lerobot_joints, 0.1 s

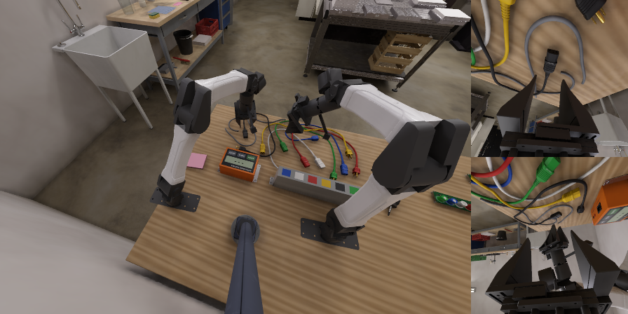R joints 17 10 94 48 55 -51, 425 -113 149, 20 67 -71, -97 23 -6, 75. L joints 28 38 65 65 100 44, 461 85 66, 25 5 -97, -29 96 -2, 46. Camera -91 15 632, 54 12 -84, 21 -98 0
{"right_j1.pos": 17.1, "right_j2.pos": 9.5, "right_j3.pos": 94.1, "right_j4.pos": 47.6, "right_j5.pos": 54.6, "right_j6.pos": -51.3, "right_grip.pos": 100, "left_j1.pos": 28.0, "left_j2.pos": 38.5, "left_j3.pos": 64.6, "left_j4.pos": 65.3, "left_j5.pos": 99.5, "left_j6.pos": 43.9, "left_grip.pos": 61}

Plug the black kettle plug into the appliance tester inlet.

{"right_j1.pos": 17.4, "right_j2.pos": 10.2, "right_j3.pos": 93.3, "right_j4.pos": 48.2, "right_j5.pos": 54.6, "right_j6.pos": -51.9, "right_grip.pos": 100, "left_j1.pos": 28.3, "left_j2.pos": 39.5, "left_j3.pos": 62.9, "left_j4.pos": 67.1, "left_j5.pos": 100.3, "left_j6.pos": 42.5, "left_grip.pos": 61}
